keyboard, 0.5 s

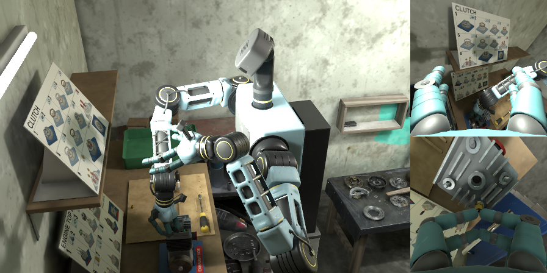R -173 1099 1064, -7 100 -7, 69 0 -73, 1, tips 19 -8 109, 19 9 108, -19 6 108, -19 -6 108. L -136 666 953, -82 32 47, 41 -23 88, 112, tips 19 66 131, 19 -66 131, -19 -66 131, -19 66 131. Base. Camera 1305, -2 55 83, 100 3 0

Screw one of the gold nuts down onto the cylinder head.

R> d1 w21 e63 x1 thumb 0 1 -1 index 0 -2 -3 middle 0 -2 -2 ring 0 2 -2
